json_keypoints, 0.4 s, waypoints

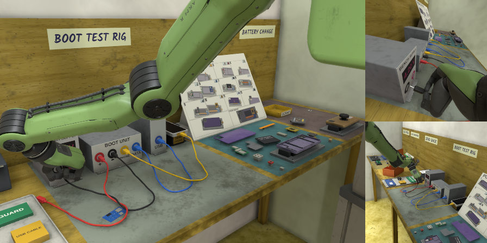R 361 -582 39, 14 -38 -91, -98 -18 -7, 0, tips 17 36 107, 19 51 108, 7 44 67, -10 42 60. Base. Camera 361 175 426, -38 -87 -32, -92 40 0
{"arm": {"points": [344.3, -536.2, 148.5, 370.6, -580.3, 39.6, 351.0, -583.9, 38.2], "thumb": [16.6, 35.6, 106.6], "index": [19.4, 50.5, 108.1], "middle": [6.8, 44.4, 66.7], "ring": [-9.9, 42.0, 59.6]}, "base": [0.0, 0.0, 0.000]}

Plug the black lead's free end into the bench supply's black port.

{"arm": {"points": [343.1, -533.6, 146.9, 370.0, -577.9, 38.2, 350.4, -581.5, 36.6], "thumb": [17.9, 40.1, 104.8], "index": [20.4, 46.2, 105.4], "middle": [6.8, 44.4, 66.8], "ring": [-9.9, 42.0, 59.7]}, "base": [0.1, 0.0, 0.001]}
